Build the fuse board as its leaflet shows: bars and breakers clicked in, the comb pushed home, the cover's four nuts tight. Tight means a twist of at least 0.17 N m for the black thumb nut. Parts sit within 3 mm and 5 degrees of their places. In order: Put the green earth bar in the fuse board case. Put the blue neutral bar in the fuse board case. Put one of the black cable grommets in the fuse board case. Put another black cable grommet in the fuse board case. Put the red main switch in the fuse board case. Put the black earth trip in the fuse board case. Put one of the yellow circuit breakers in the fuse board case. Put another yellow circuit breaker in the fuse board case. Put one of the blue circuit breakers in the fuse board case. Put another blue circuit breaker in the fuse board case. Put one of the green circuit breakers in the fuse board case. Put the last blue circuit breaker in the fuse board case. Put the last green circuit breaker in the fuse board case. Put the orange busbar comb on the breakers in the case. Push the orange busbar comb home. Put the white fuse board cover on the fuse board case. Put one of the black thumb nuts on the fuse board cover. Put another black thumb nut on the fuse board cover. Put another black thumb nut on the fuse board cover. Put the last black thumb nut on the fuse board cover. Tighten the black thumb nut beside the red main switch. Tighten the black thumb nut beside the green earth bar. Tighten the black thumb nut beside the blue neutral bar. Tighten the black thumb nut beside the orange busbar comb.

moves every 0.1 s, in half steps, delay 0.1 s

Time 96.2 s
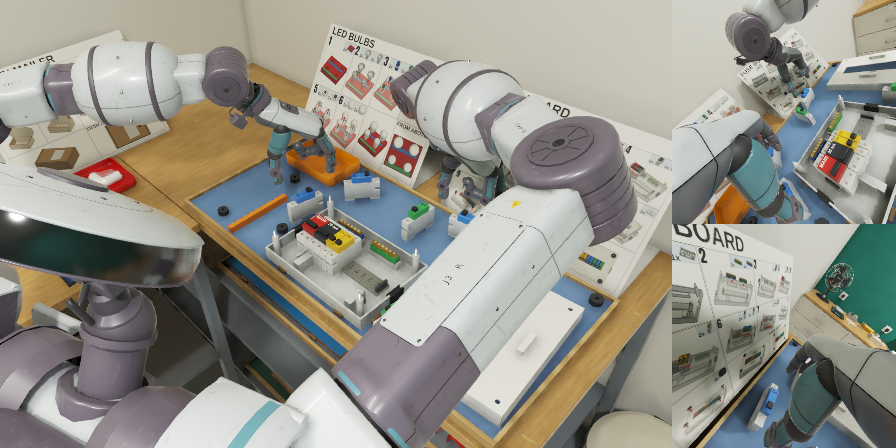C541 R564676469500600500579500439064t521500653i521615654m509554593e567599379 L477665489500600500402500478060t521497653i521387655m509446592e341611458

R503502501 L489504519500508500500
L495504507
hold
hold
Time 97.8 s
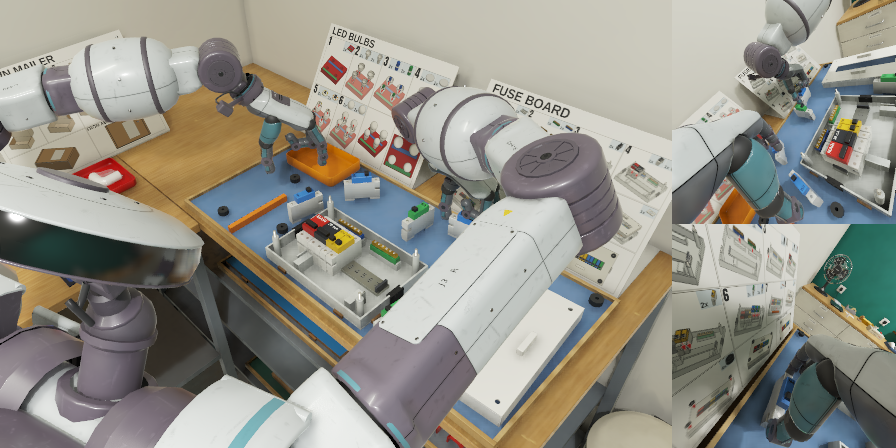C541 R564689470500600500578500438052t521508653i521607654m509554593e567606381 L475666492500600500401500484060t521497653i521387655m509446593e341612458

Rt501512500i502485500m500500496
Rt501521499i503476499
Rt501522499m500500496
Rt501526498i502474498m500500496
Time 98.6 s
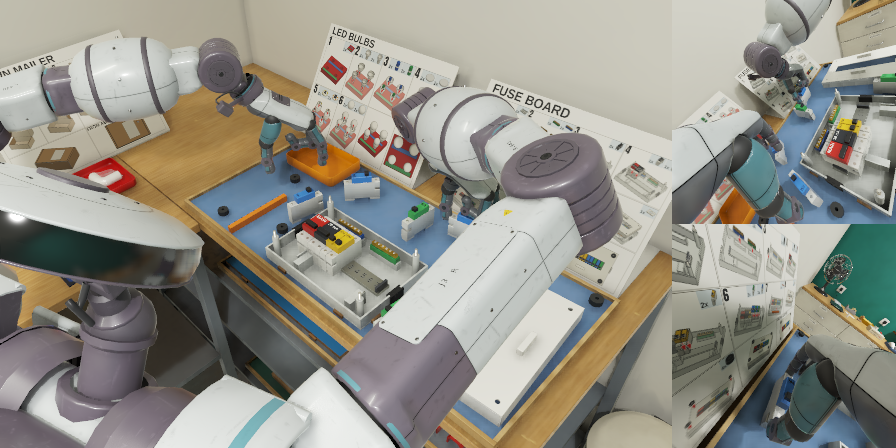C541 R564689470500600500578500438050t521509653i521605655m509554583e567606381 L475666492500600500401500484060t521497653i521387655m509446593e341612458

R500486500m500500496
R500468500
R500450500
R500438500m500501499e494466492
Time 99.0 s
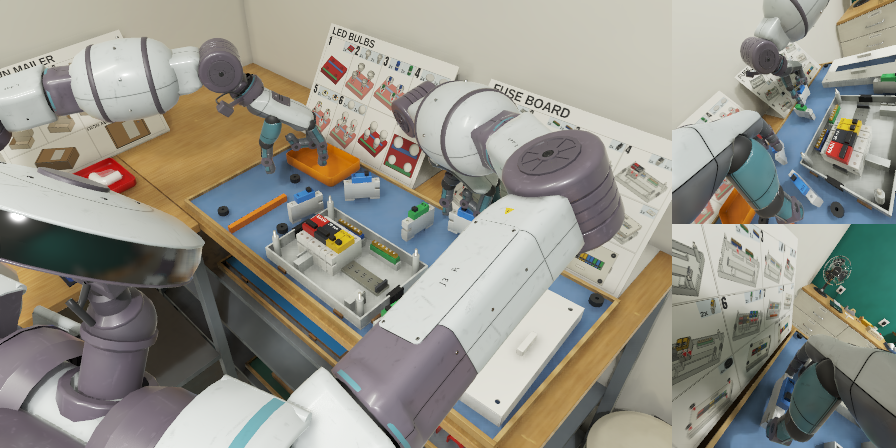C541 R564683470500600500578500438050t521509653i521605655m509554579e567603380 L475666493500600500401500484060t521497653i521387655m509446593e341612458

R498432501
R487436496500492500500
R468450490500478500500
R443466480500462500500
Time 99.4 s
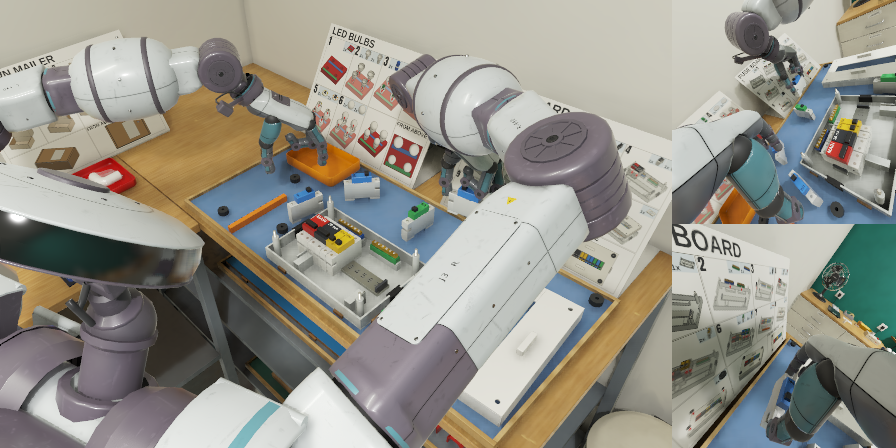C541 R561670469500600501583500444051t521509653i521605655m509555579e567596377 L475666493500600500401500484060t521497653i521387655m509446593e341612458

R418482472500444500500e512462462
R399492466498432501500e512464462
R390496462498428501500e513470464
R389498463501426502500e512476467
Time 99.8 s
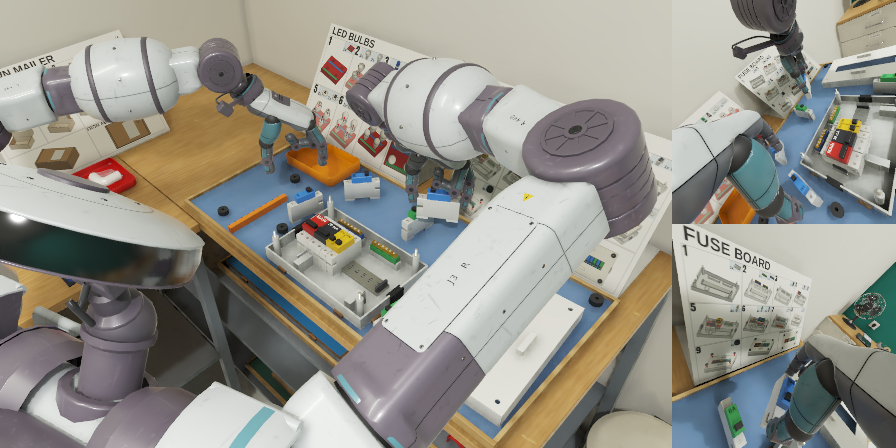C541 R541668462501600500599499487051t521509653i521605655m509555579e569588369 L475666493500600500401500484060t521497653i521387655m509446593e341612458

R389500463501424502500e513482469
R390500462499426503500e511488474
R389500463499426503500e519512481
R399506466499432503500e526536489
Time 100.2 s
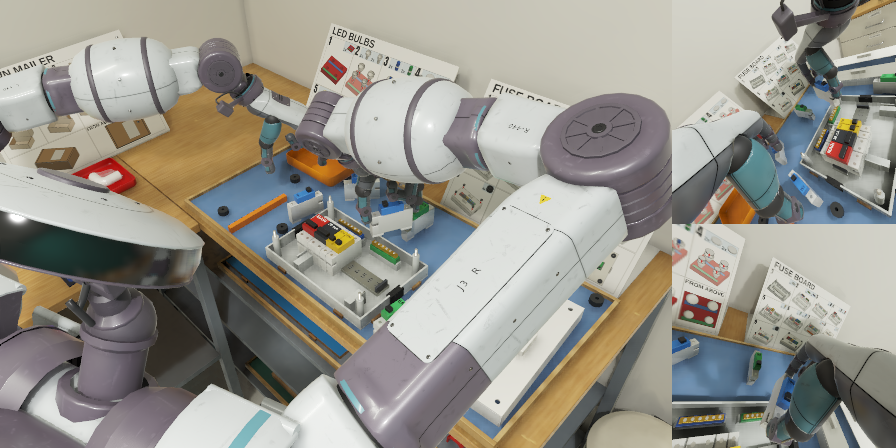C541 R517668454501600501591499542051t521509653i521605655m509555579e572586364 L475666492500600500401500484060t521497653i521387655m509446593e341612458

R418520472499444503500e523532493
R443534482500462504500
R468548490500478504500
R487550497 L500500500
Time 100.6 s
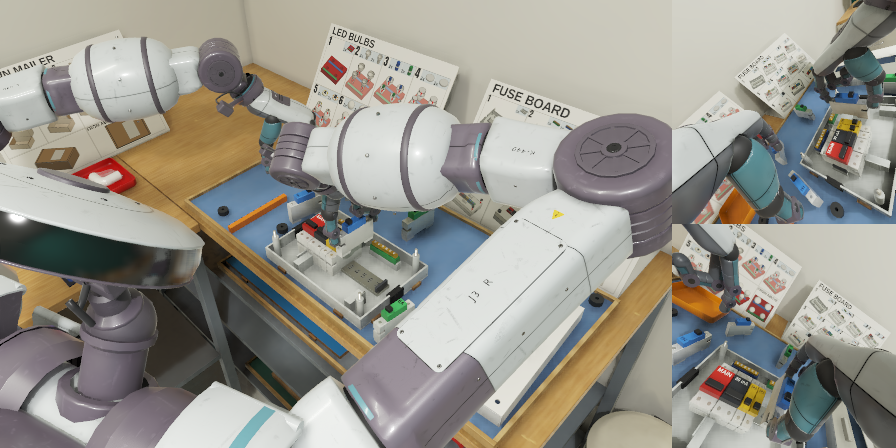C541 R504673449501600501575499567051t521509653i521605655m509555579e574591364 L475666492500600500401500484060t521497653i521387655m509446593e341612458

R498540501
R500522500
hold
hold
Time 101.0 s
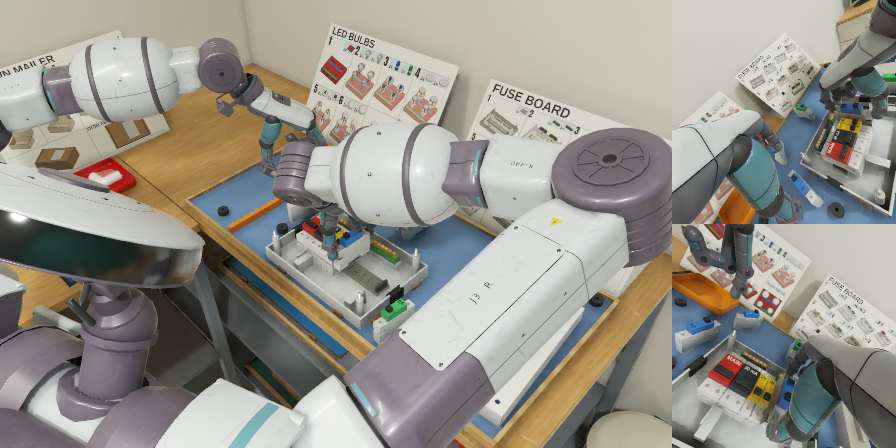C541 R504680449500600501573500568051t521509653i521605655m509555579e575596366 L475666493500600500401500484060t521497653i521387655m509446593e341612458

hold
hold
R497500504500500496500e488490511
R492500506499500494500e482488518
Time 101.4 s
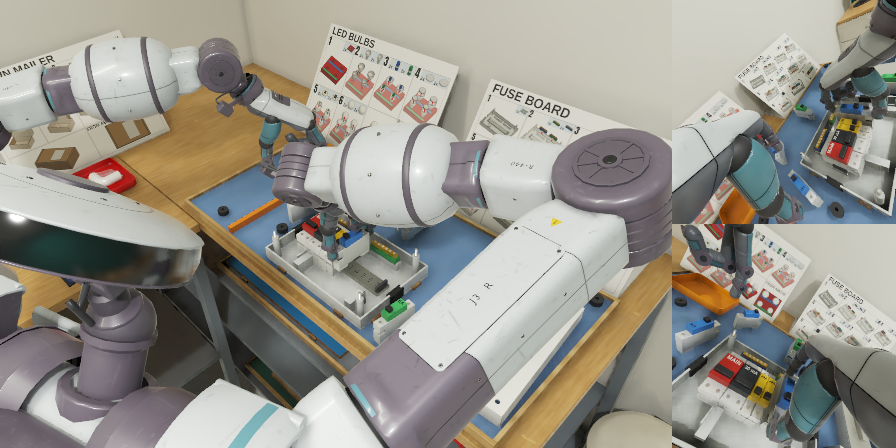C541 R504680449501600501573499568051t521509653i521605655m509555579e574595367 L475666492500600500401500484060t521497653i521387655m509446593e341612458

R492504506e489492513
R499510503499500498500e496502506
R502520499e499510507
R502528499e500516509
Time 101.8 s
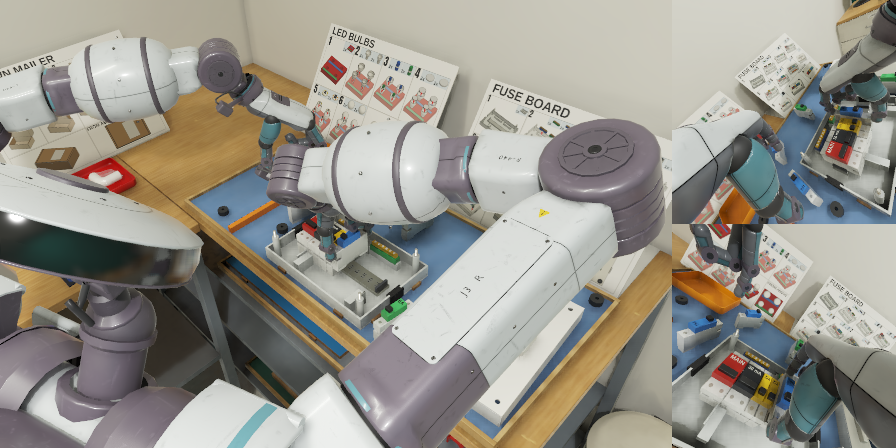C541 R503682450503600500573498568051t521509653i521605655m509555579e573595369 L475666493500600500401500483060t521497653i521387655m509446593e341612458

R500530500e500516509
R498528501e500516509
R498522501e501512506
R499514498e500510504
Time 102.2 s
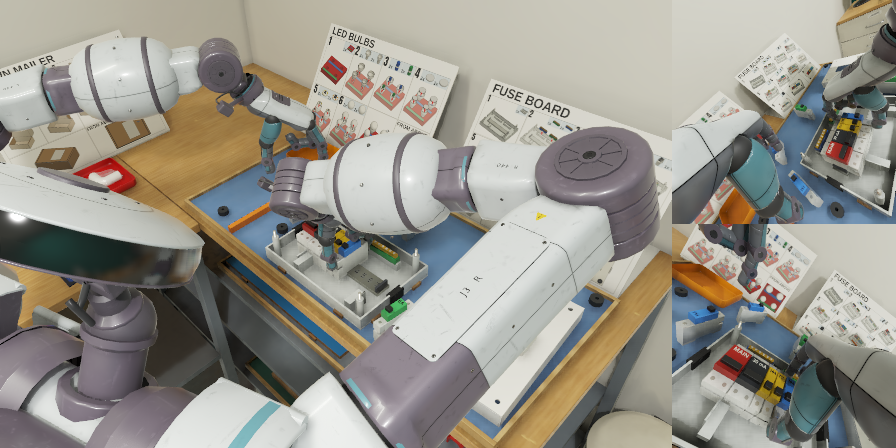C541 R503688450503600500573498568051t521509653i521605655m509555579e573598371 L475666493500600500401500484060t521497653i521387655m509446593e341612458

R501504497
R500498500
R500496500
R500494500
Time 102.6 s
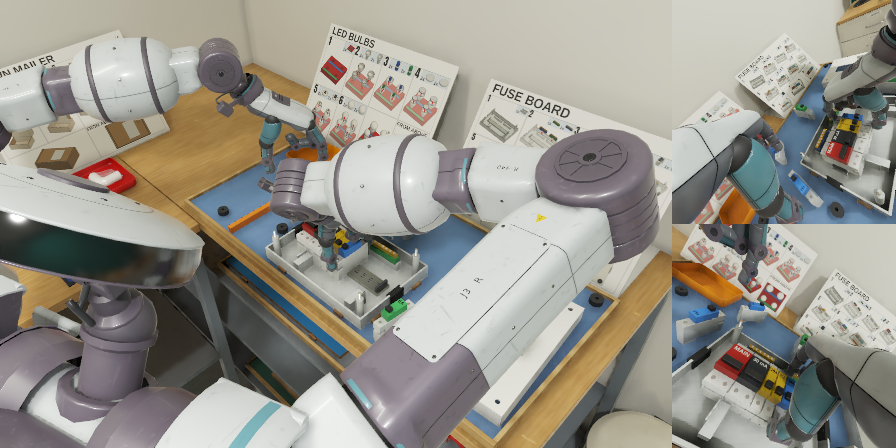C541 R503688450502600500573498568051t521509653i521605655m509555579e573599371 L475666493500600500401500484060t521497653i521387655m509446593e341612458

hold
R500494500
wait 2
R500500500 L514504506500502500500t500503500i500497500
R500506500 L533510517500504500500
R500510500 L560520530501506502500
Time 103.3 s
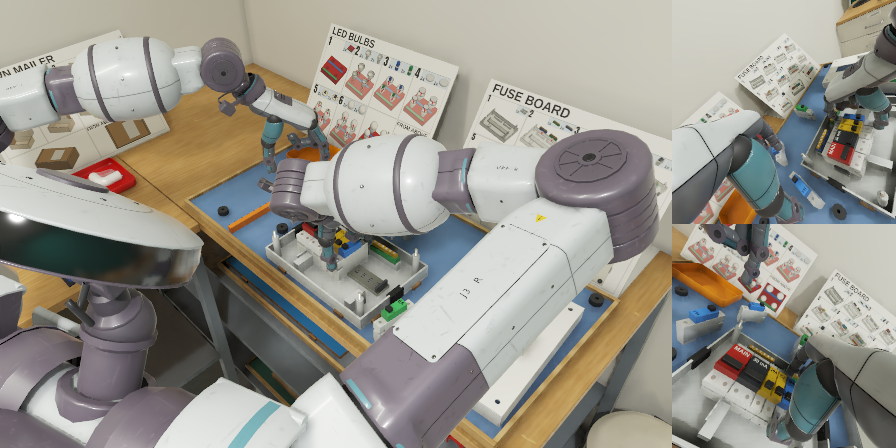C541 R503688450503600500573498568051t521509653i521605655m509555579e573599371 L477666494500600500401500485062t521498653i521386655m509446593e342613459

R500510500t501519499i502481499 L582526541501508502500e588510531
R500508500t501506500i501493500e498494501 L597532549500508500500e605512534
R502502499t500499500i501500500 L600534554500508500500e610518527
R503492496i500501500 L590534548502508499500e604520523
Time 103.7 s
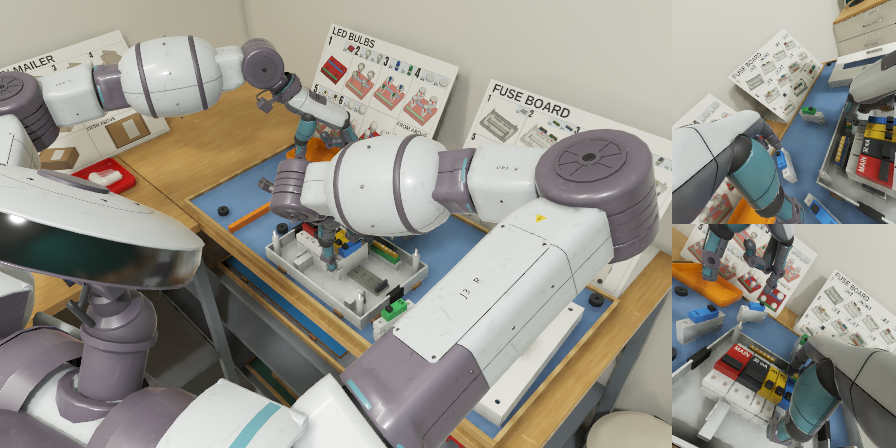C541 R503688450502600500573498568053t521508653i521606655m509555579e573598371 L497673504499600499400499491064t521499653i521385655m509446593e366616467

R509478491i500501500 L576534538502508499500e587524516
R528458479t499500500 L550528524e559520510
R550448461t500498500i500503500 L526520511e530514505
R571448446501498502500t500495500i500505500m500499504 L509508504504500498500e507504501
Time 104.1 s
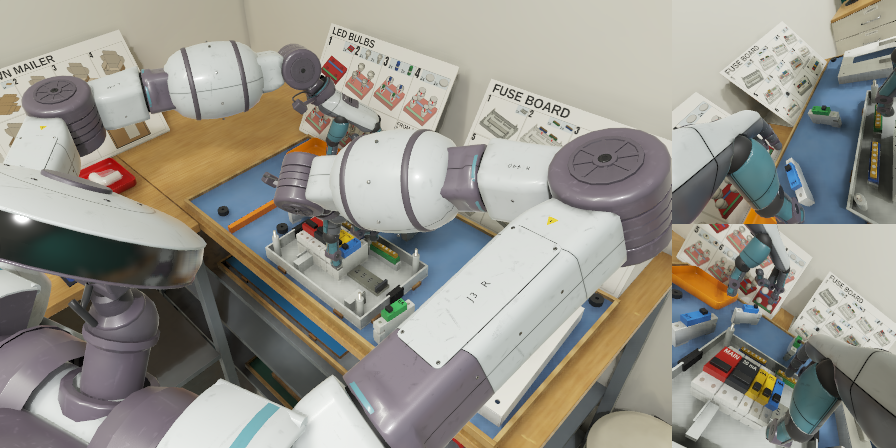C541 R509681446503600500573498568055t521507653i521608655m509555579e577595362 L509679510499600499400499495064t521499653i521385655m509446593e379620469

R583454435499498503500t500496500i500505500m500499508e570524383
R590458431t500498500m500498509e572540373
R595464431m500500508e561538370
R591460433498500501500m500501506e550544371
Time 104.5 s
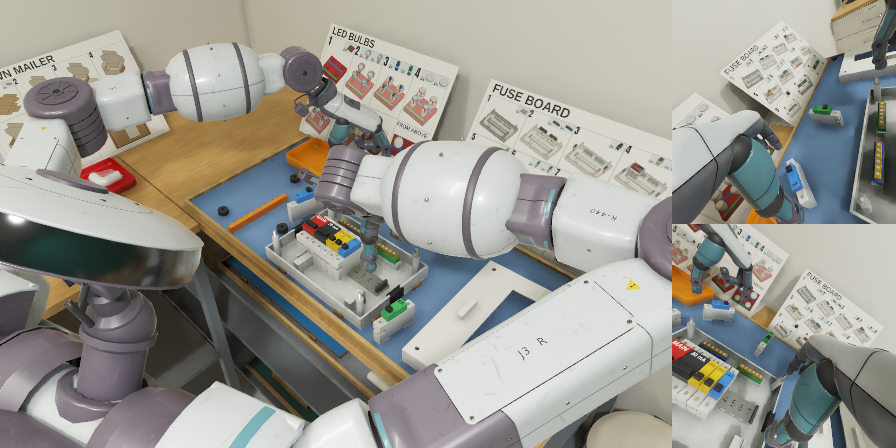C541 R527671432501600501573499569060t521503653i521613655m509553589e592601335 L509680510499600501400499495064t521499653i521385655m509446593e379620469

R589462432
R581472438498500501500
R567482450m500500501
R543496466500500500500e513536437
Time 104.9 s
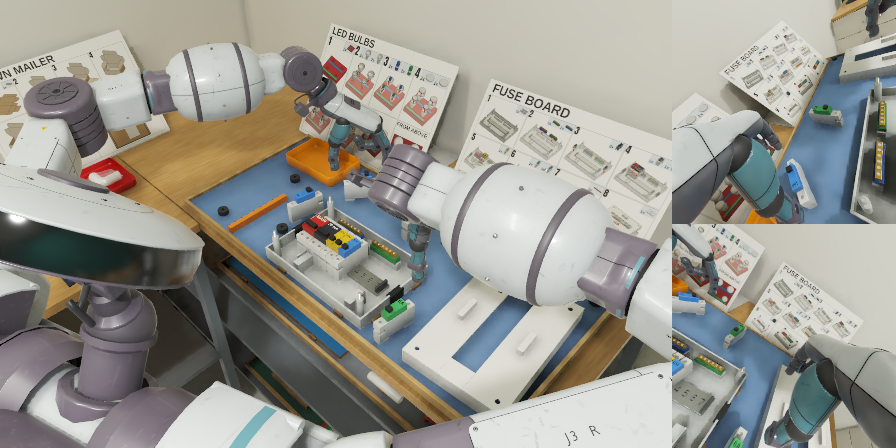C541 R544665419500600500572500569060t521503653i521613655m509555592e598609310 L509679510500600501400500495064t521499653i521385655m509446593e379620469

R523504484e509532469
R509506495e504518491
hold
hold
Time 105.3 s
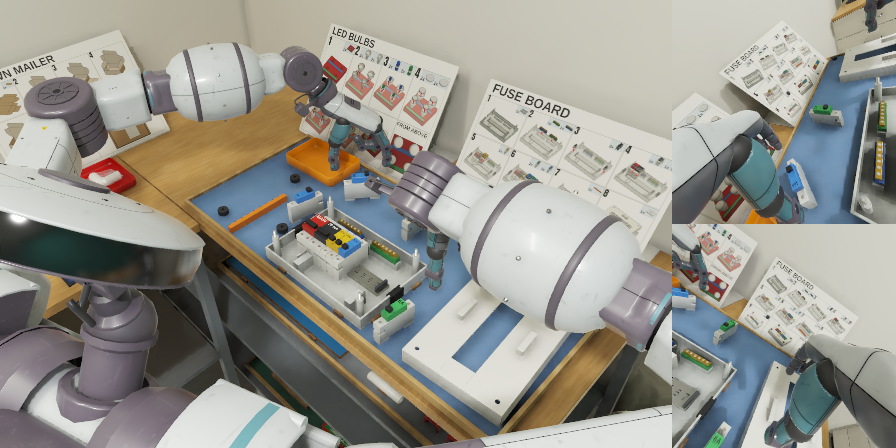C541 R548666416500600500572499569060t521503653i521613655m509554593e600613306 L509680510499600501400500495064t521499653i521385655m509446593e379620469

hold
L500506500
L501514502
L501526502
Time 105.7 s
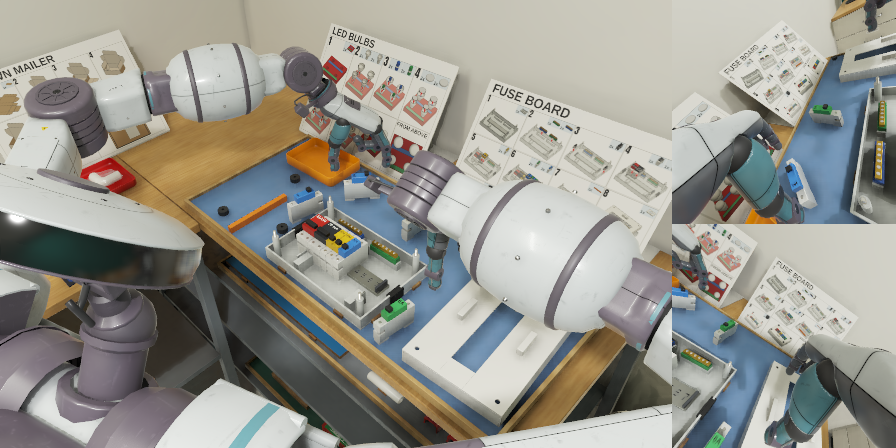C541 R548666416501600500572499569060t521503653i521613655m509554593e600613306 L509681510499600501400499495064t521499653i521385655m509446593e379621469

L500534500
L500542500
L498542501t500499500i500501500e501514502
L500534500t500496500i500505500
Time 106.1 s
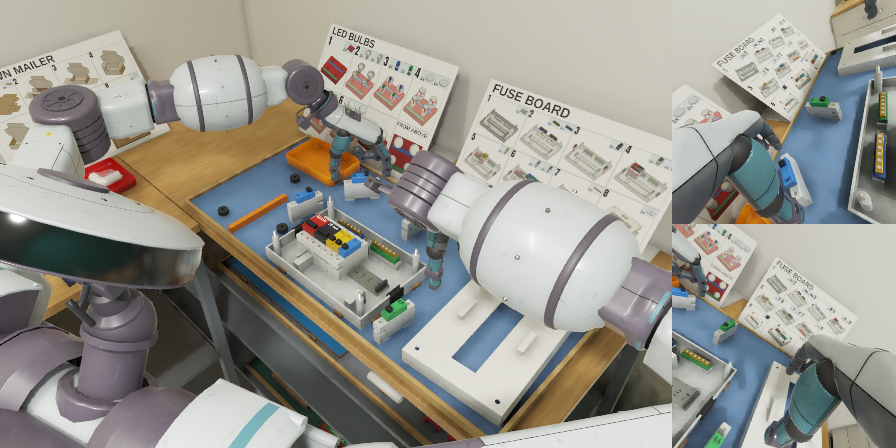C541 R547666416501600500572499569060t521503653i521613655m509554593e600613306 L509688510499600501400499495064t521499653i521385655m509446593e379624470

L500520500t500492500i500508500
L500510500t500490500i500510500
Lt500494500i500499500
L500500500i500504500m500500499
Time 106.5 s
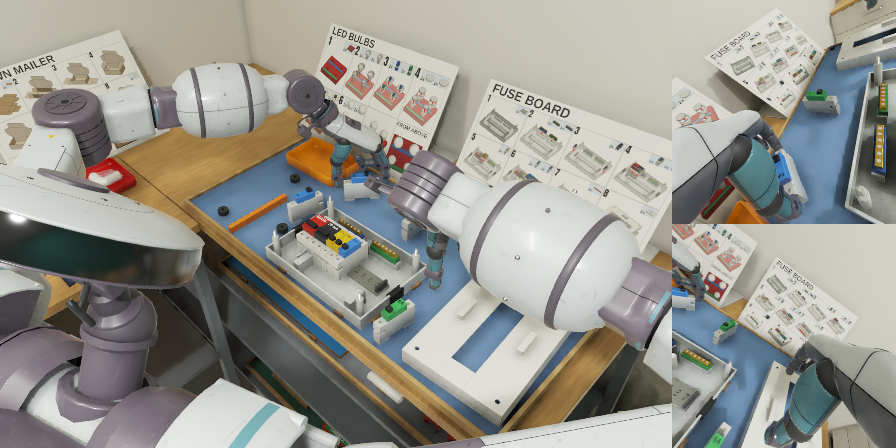C541 R547666416501600500572499569060t521503653i521613655m509554593e600613306 L509692510499600501400499495052t521492653i521392655m509446593e379626470

Lt500489500i501514500m500500496
Lt501480499i502524499
Lt501479499m500500496
Lt502475498i503525498m500500496
Lm500500496
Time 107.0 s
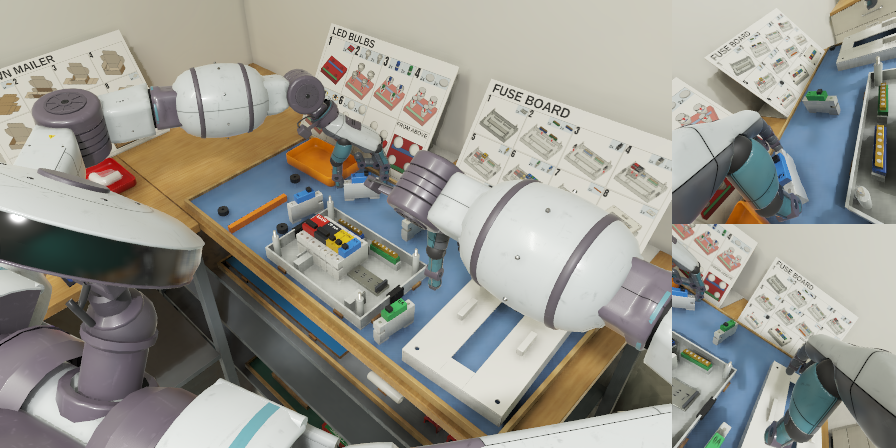C541 R548666416501600500572499569060t521503653i521613655m509554593e600613306 L509692510499600501400500495050t521491653i521394655m509446588e379626470

L500498500m500500496
L500490500t501476498m500500496
L500476500
L500456500m500500497
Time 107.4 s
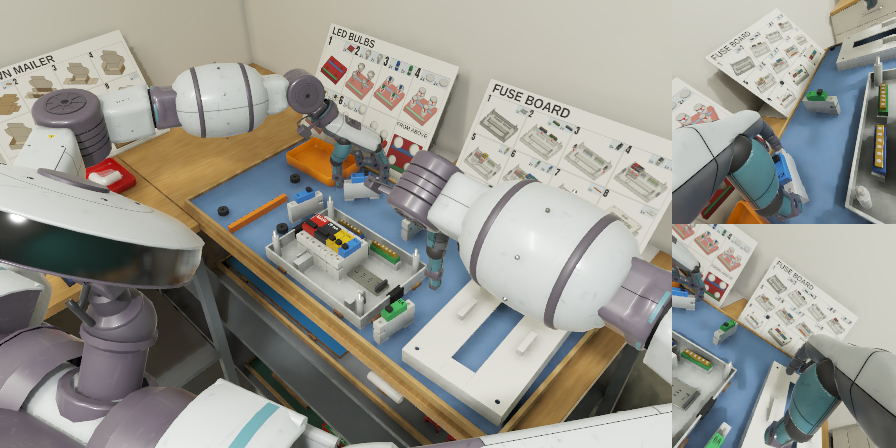C541 R547666417501600500572499569060t521503653i521613655m509554593e600613306 L509691510499600501400500495050t522490653i522394655m509446582e379625470

L499440498e501468497
L499430498m500499498e500460496
L499426498
L502426499
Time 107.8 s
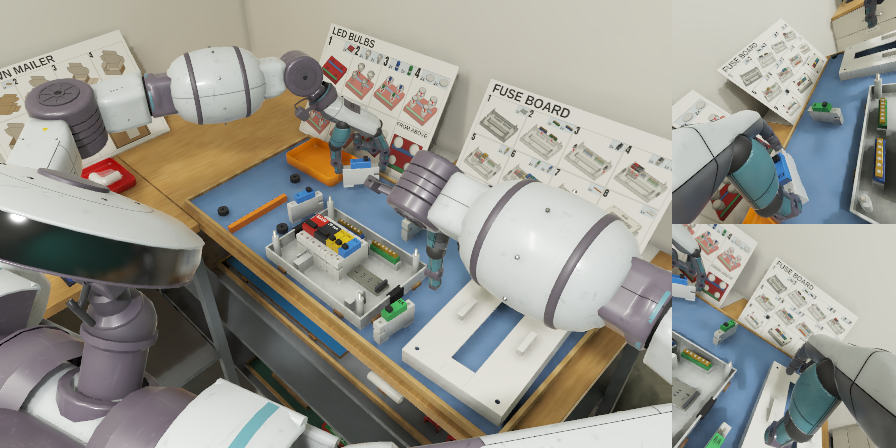C541 R547666416501600500572499569060t521503653i521613655m509554593e600613306 L509680510500600501400500495050t521490653i522394655m509445580e379620469

L501430497500504500500
L499442485500518500500e505480497
L498456470501534502500
L498474452501552502500
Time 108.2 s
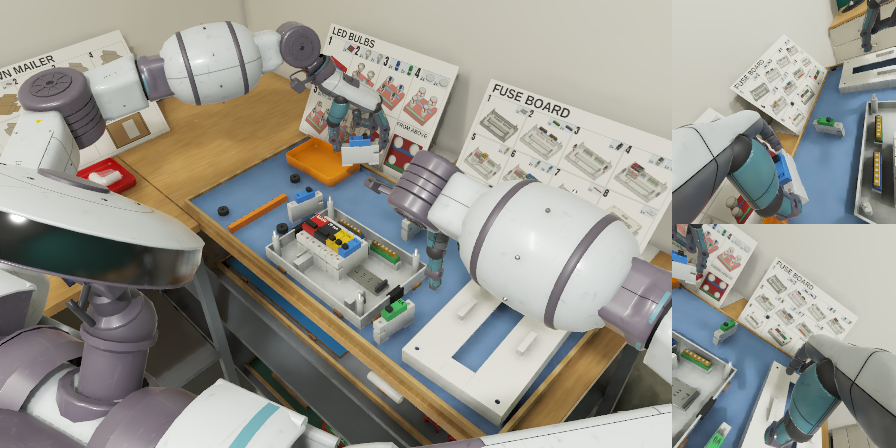C541 R547665416501600500572499569060t521503653i521613655m509554593e599613306 L509664508500600501400500504050t521490653i522394655m509445579e380615468

L497492437498568501500
L497502429498576501500e537530506
L497502428498578501500e545520504
L497500425498580501500e553516502
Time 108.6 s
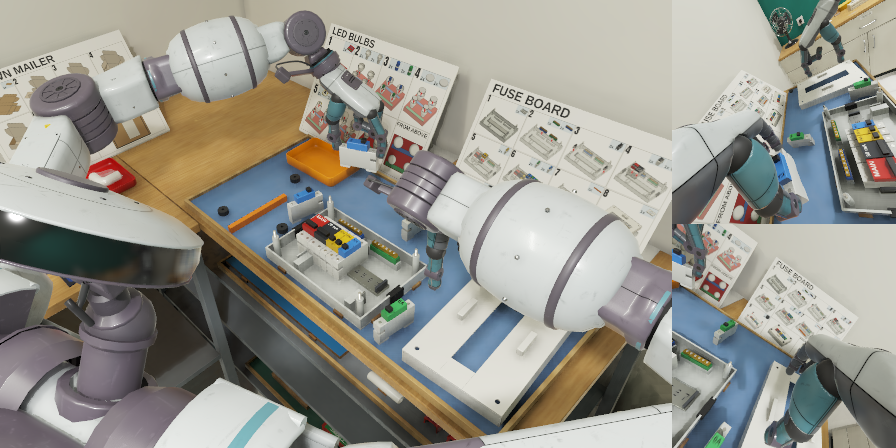C541 R547666417501600500572499569060t521503653i521613655m509554593e600614307 L508662495501600502414500551050t521490653i522394655m509445579e386620469

L497498425499582503500e558514499
L497502425499580503500e564508498
L496504426499580503500e563506497
L496500426499580503500e567502495
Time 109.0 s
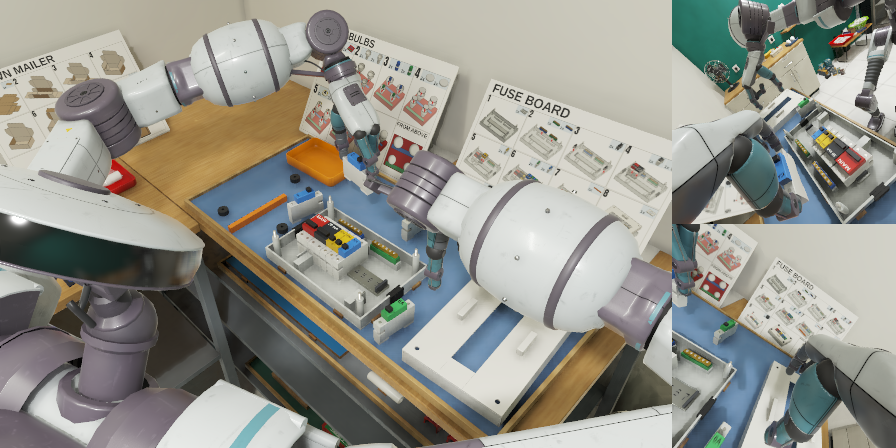C541 R547666416501600500572499569060t521503653i521613655m509554593e600614306 L507662481502600502450499587050t521490653i522394655m509445579e394622469

L497502425497580504500e568502492
L497502425499580503500e565500491
L497504425499580503500e560502490
L497502425500580504500e560474485
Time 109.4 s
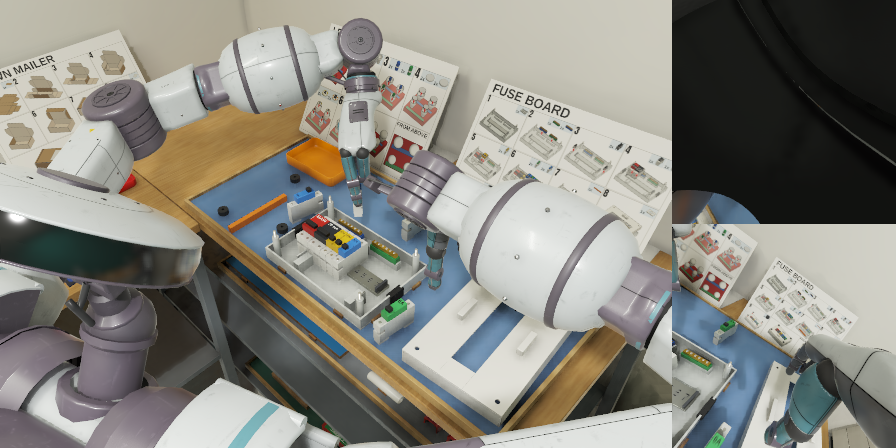C541 R548666416501600500572499569060t521503653i521613655m509554593e600613307 L506662463503600500514499599050t521490653i522394655m509445579e409623468

L498502427502578504500e554432479
Re500500500 L498510434501570502500e542420476
L497524445499556503500e531432477
L497544468499536503500e526462485
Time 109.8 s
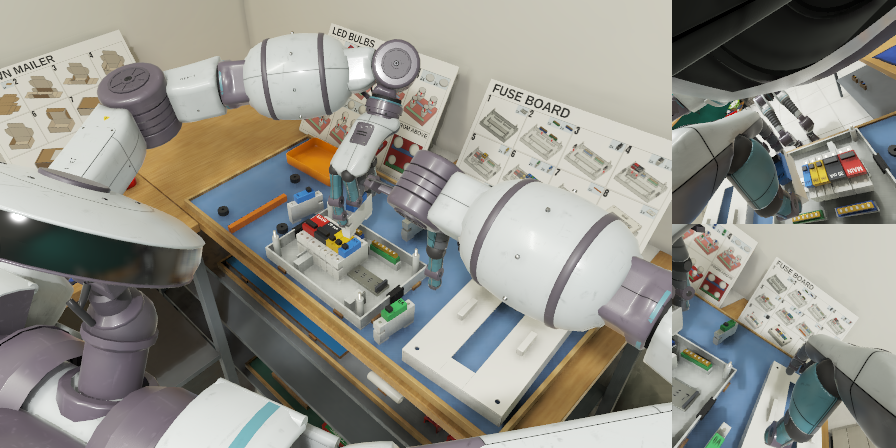C541 R548665416501600500572499569060t521503653i521613655m509554593e600613306 L506664449502600499563499578050t521490653i522394655m509445579e418609463

L500560487499518503500e513500495
L499568498e505526504
L500566500e505528504
L500550500t502476498i501525498
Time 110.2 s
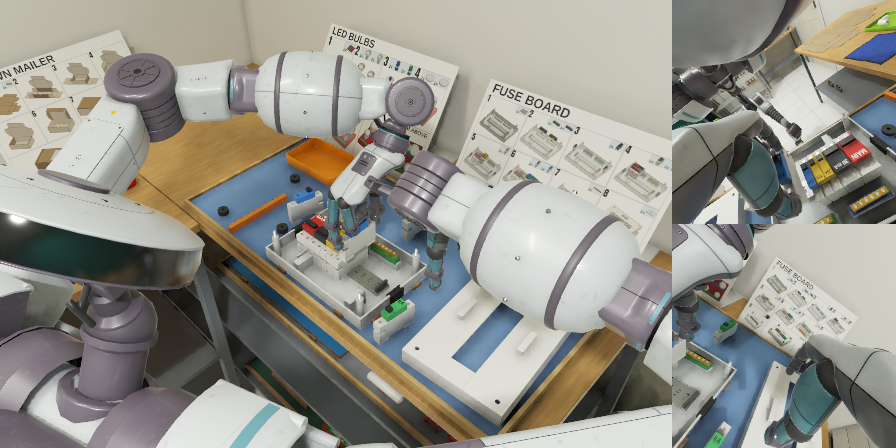C541 R548666417501600500572499569060t521503653i521613655m509554593e600613307 L506676446500600499572501569050t521490653i522394655m509445579e420611463

L499532498
L499514498
hold
hold
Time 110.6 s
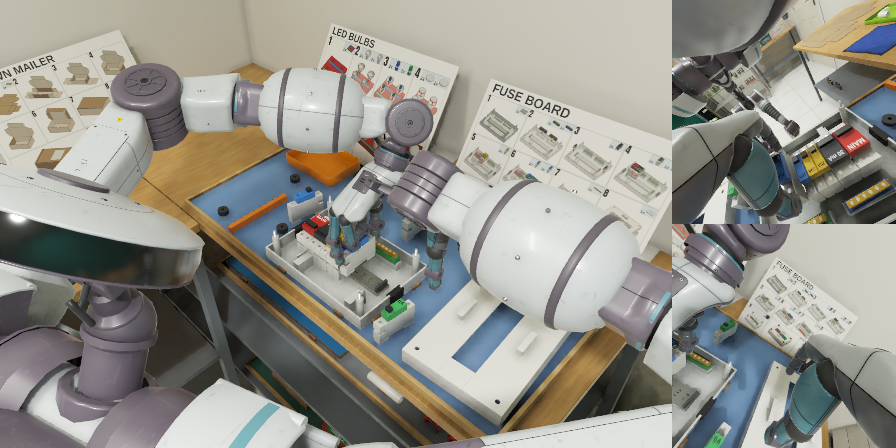C541 R548666416501600500572499569060t521503653i521613655m509554593e600613306 L506683445500600499572501569050t522490653i520394655m509445579e420614464

hold
L497500504502504499500
L496500506502506499500
L496504506
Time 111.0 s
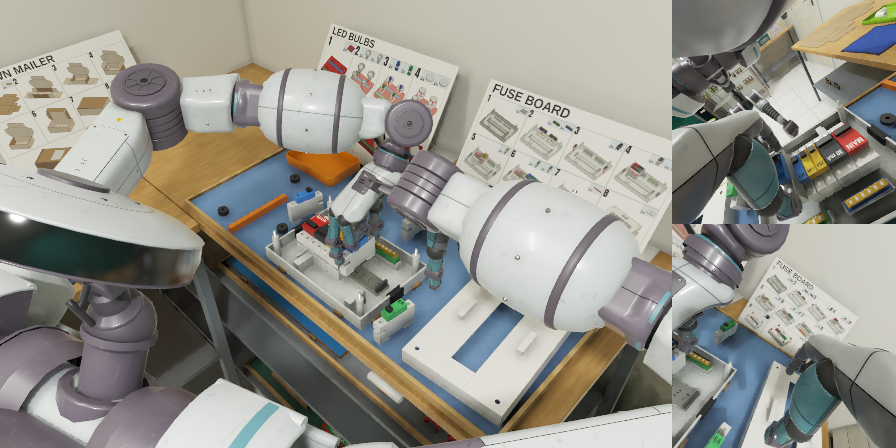C541 R547666416501600500572499569060t521503653i521613655m509554593e600613306 L505683446501600499574500568050t522490653i520394655m509445579e420614464

L499510503501502502500
L500520500
L500528500
L500532500e501514502
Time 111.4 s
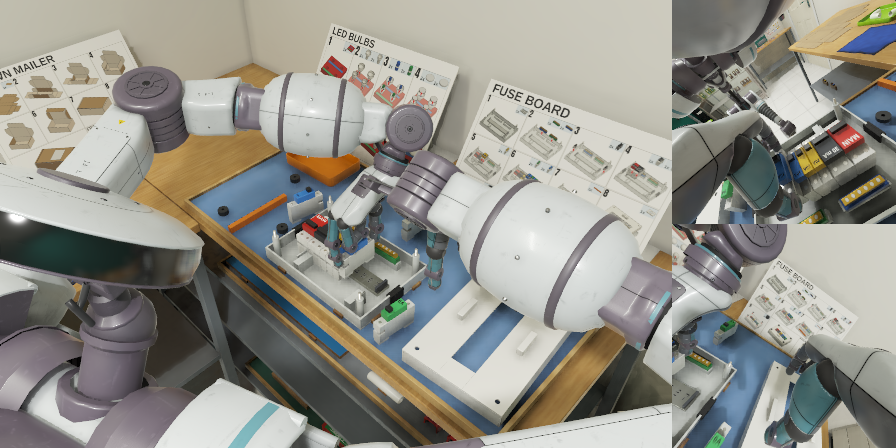C541 R548666416501600500572499569060t521503653i521613655m509554593e600613306 L505687446500600500574500567050t522490653i520394655m509445579e421617464

R500500500 L500528500e503510501
L502522499e500504500
L500514500e498506501
L500506500t500476498i504525498e498506501
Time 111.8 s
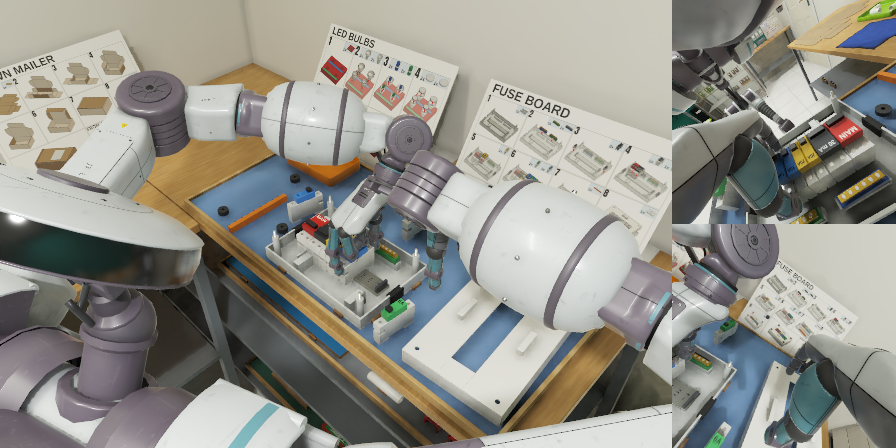C541 R547666416501600500572499569060t521503653i521613655m509554593e600614306 L505690447500600500574500567050t522490653i520394655m509445579e421618464

L501500502500500500500e500500500
L500498500e500498500
L500496500e500498500
Le500498500
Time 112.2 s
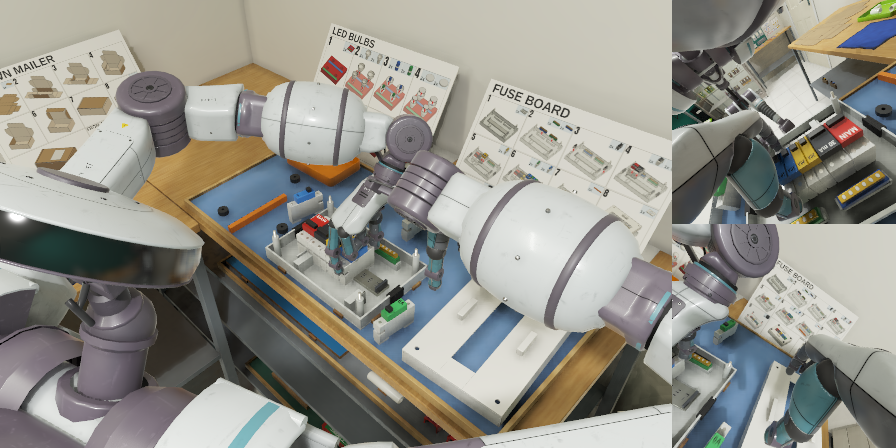C541 R548666416501600500572499569060t521503653i521613655m509554593e600613306 L505690447500600500574500567051t522490653i521394655m509445579e421618464

hold
hold
hold
R485506497500502500500t500498500i500503500 L500502500
R462512492500504500500 L500506500
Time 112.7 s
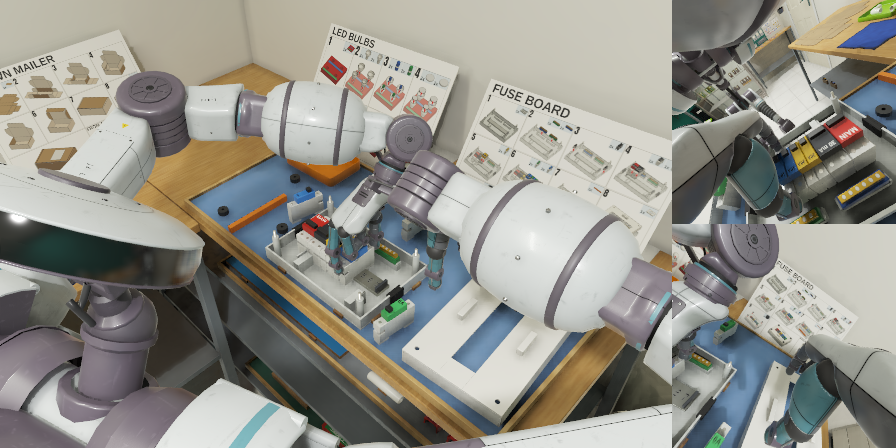C541 R547666416501600500573499569061t521503653i521613655m509554593e599614307 L505690447500600500574500567051t522490653i521394655m509445579e421618464

R432520486500508500500 L498508501
R412530482500512500500t501499500e491480574 L498510501t499482499i502519499
R408538482500512500500e483476590 L500508500t500494500i501506500
R416538485498510501500 L499504503t501500500i500499500
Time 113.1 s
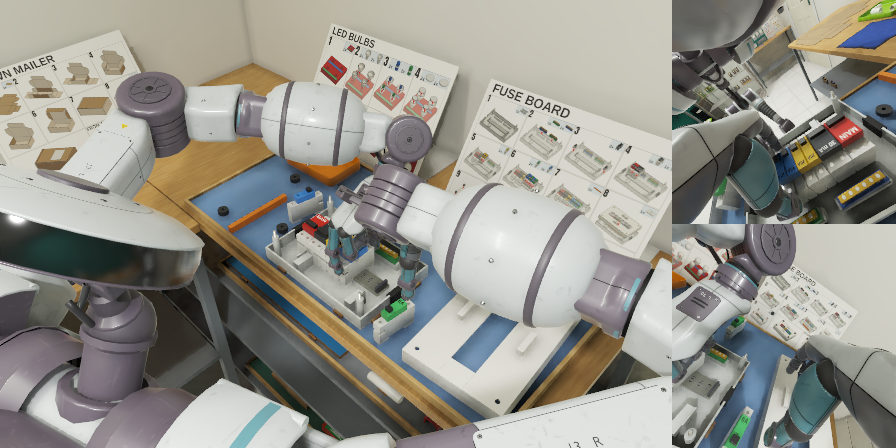C541 R535670413500600501576499565064t521501653i521615655m509554593e598612316 L505690447500600500574500567051t522491653i521395655m509445579e421618464

R443532489498506501500 L497492504500498500500t500501500
R470522495 L495478507500492500500i500499500
R489512497 L488462520500478500500t500501500e469480505
R496504497 L479454533500462500500t500503500i500498500e450474508
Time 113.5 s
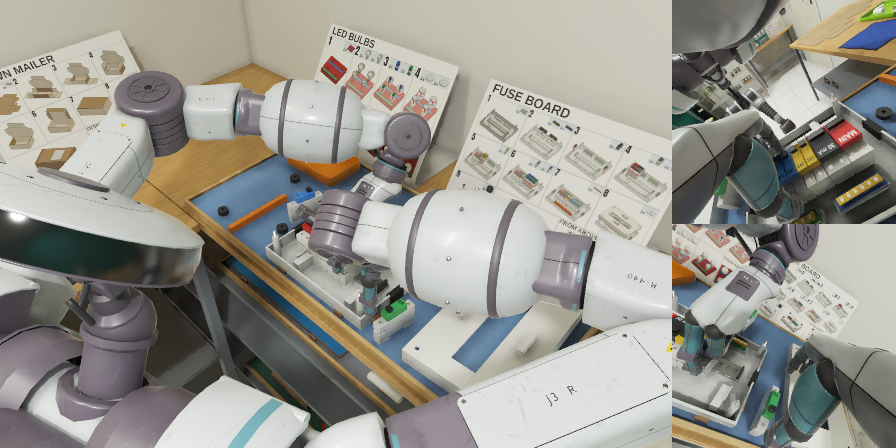C541 R522677411500600501579499561064t522500653i521615655m509554593e595610331 L504687448500600500571500571054t522493653i521392655m509445579e418616465

L467458550499442498500t500505500i500496500m500501504e426480513
L461466560499430498500i500496500m500500507e409488515
L458468567500424500500m500500507e404492515
L458468567500424500500t499500500m500500507e401490508
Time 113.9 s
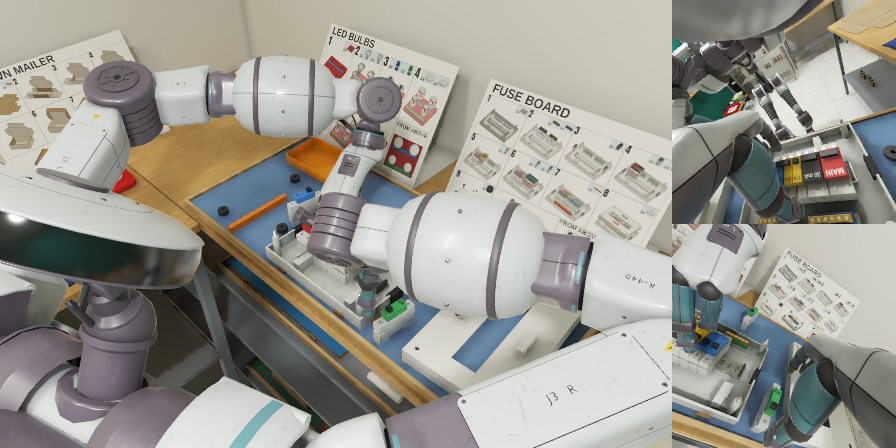C541 R521677411500600501579499561064t522500653i521615655m509554593e595610331 L497679459500600501534499594060t522497653i521388655m509445585e401612467

L458468567499424498500m500501506e396490504
L457468565499422498500m500500505e399488500
L456470568499422498500e398484494
L456468568499424498500e397480488
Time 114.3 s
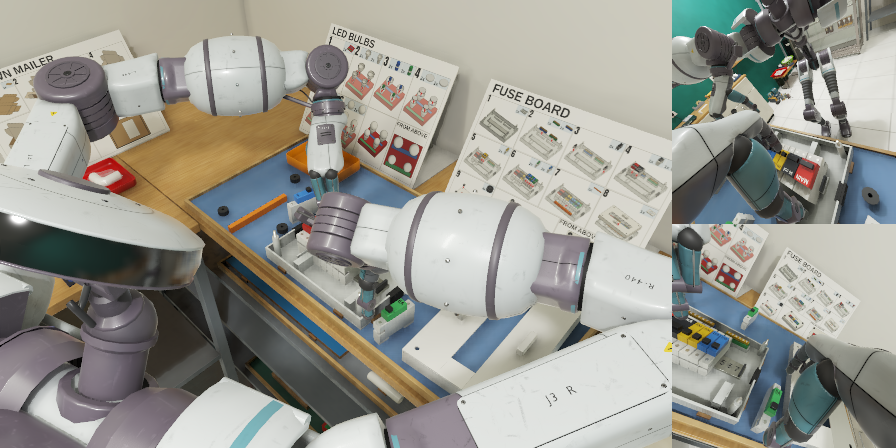C541 R521677411500600501579500561064t522500653i521615655m509554593e596611331 L489673471499600501484499599060t521497653i521388655m509446592e385611468

L455470566499424498500e401488486
L459468564499424498500e405486481
L462480558501432497500e418488481
L470488547501444497500e435488482
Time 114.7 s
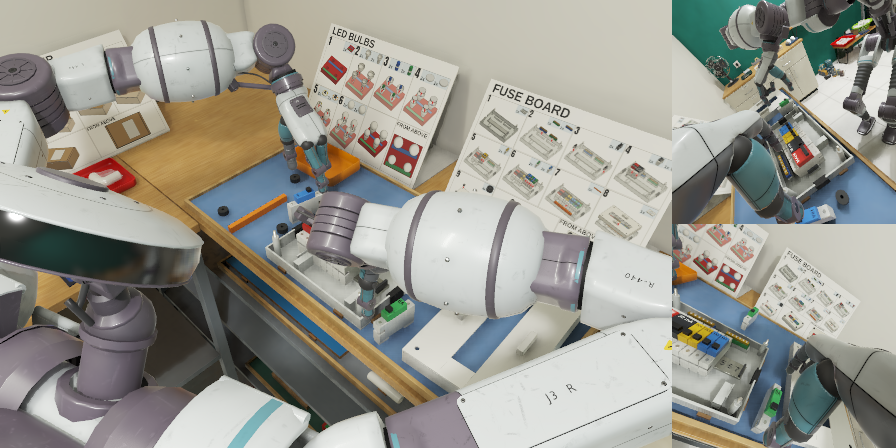C541 R521677411500600501579500561064t522500653i521615655m509554593e595610331 L480666485499600500433500575060t521497653i521388655m509445593e365607465

L480498531501464497500e458494488
L490506516502482499500e478496493
L496506506502492499500e493502499
L501502502500498500500e497500499
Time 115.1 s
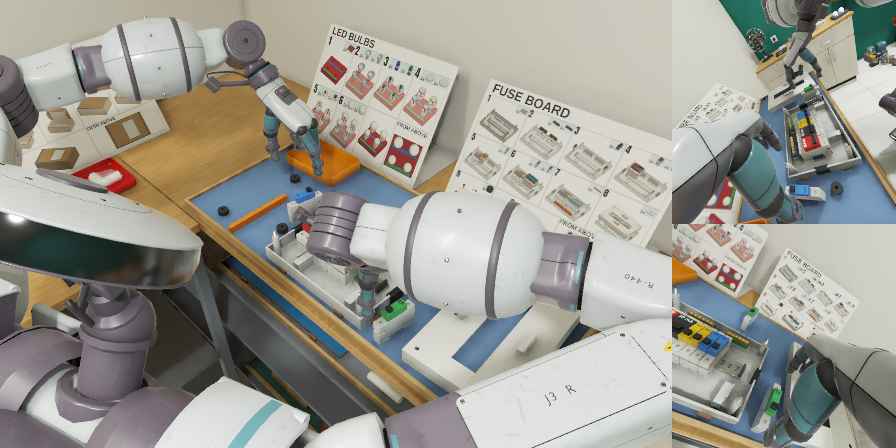C541 R521677411500600501579499561064t522500653i521615655m509554593e595610331 L475665492500600500415500552060t521497653i521388655m509445593e355605462

hold
L500500500
R500502500
R500506500500502500500
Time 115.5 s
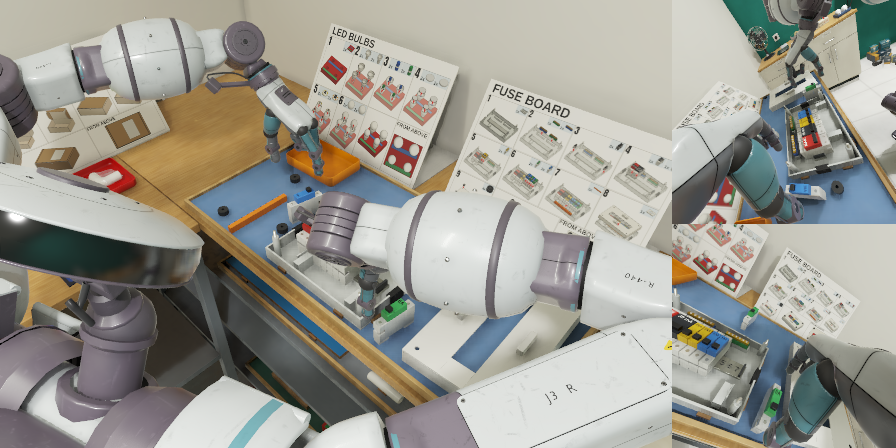C541 R521677411500600501579499561064t522500653i521615655m509554593e595610331 L475666492500600500414500551060t521497653i521388655m509445593e355605462

R500514500
R500526500499502498500
R500536500
R500542500
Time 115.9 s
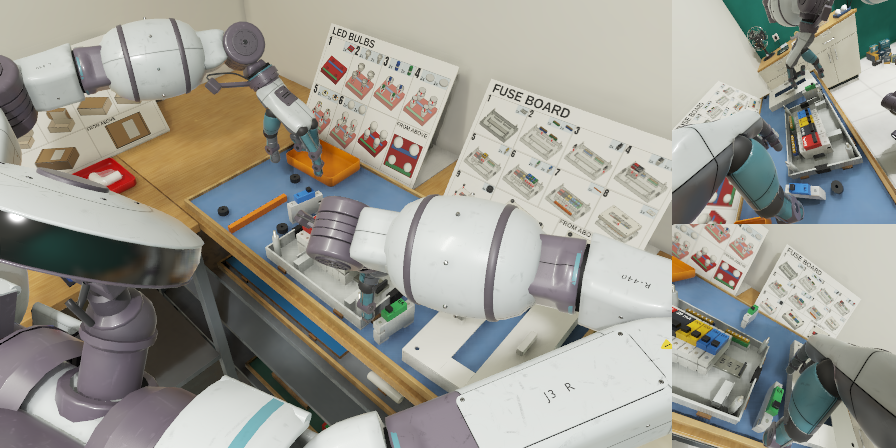C541 R521681411501600500580499560064t522500653i521615655m509554593e595613333 L475666492500600500414500552060t521497653i521388655m509445593e355605462

R500542500t500502500i501499500e502520508
R499534498t500505500i501496500e501512506
R500522500t500509500i500492500
R500510500500502500500t500510500i500490500
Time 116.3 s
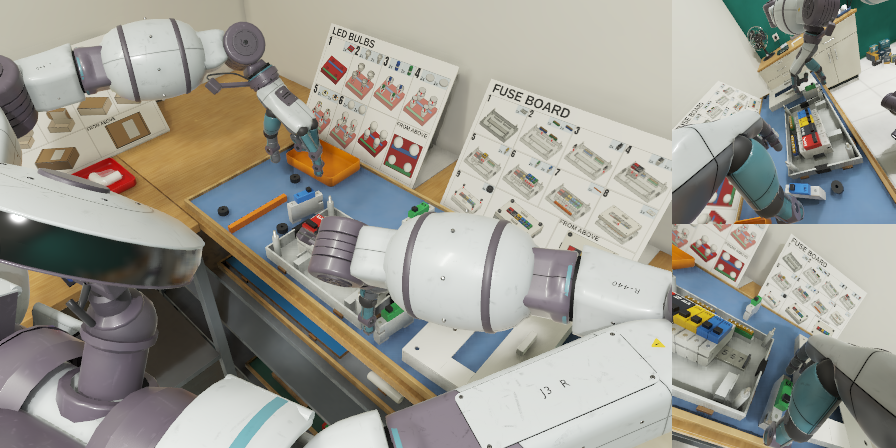C541 R522689411501600500580499560059t522504653i522612655m509554593e596616335 L475666492500600500414500552060t521497653i521388655m509445593e355605462

R500504500t500501500i500497500
Rt500505500i500496500m500500499
Rt500515500i501486500m500500496
Rt501524499i502477499
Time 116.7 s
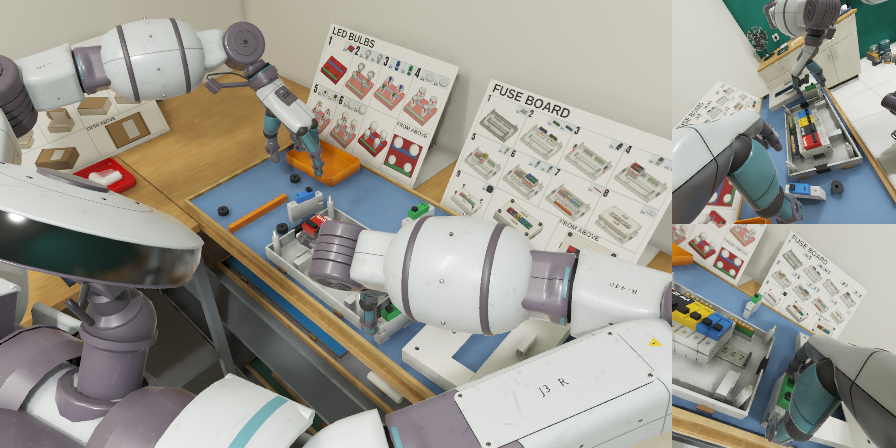C541 R522690411501600500581499559051t521509653i521607655m509555591e596617335 L475666492500600500414500552060t521497653i521388655m509445593e355605462

Rm500500496
Rt501526498i502476498m500500496
Rm500500496
R500498500m500500496
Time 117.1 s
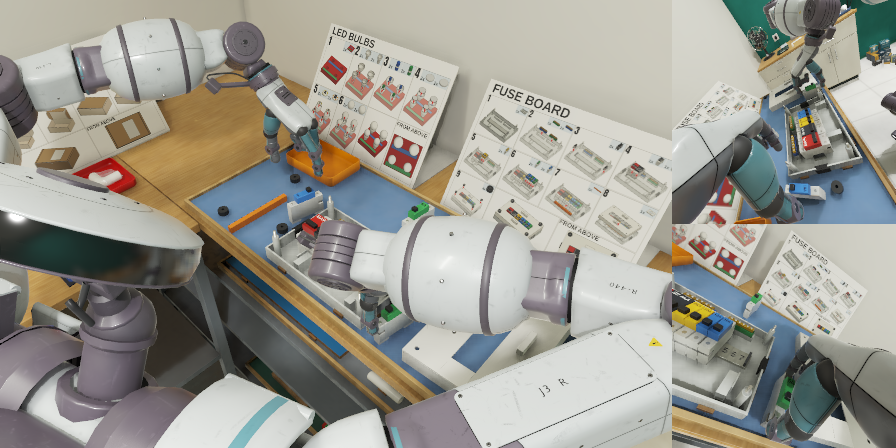C541 R521690411501600500581499559050t521510653i521606655m509555586e596617335 L475666492500600500414500552060t521497653i521388655m509445593e355605462

R500490500m500500496
R500476500
R500456500t502525498m500500496
R500440500e499464485
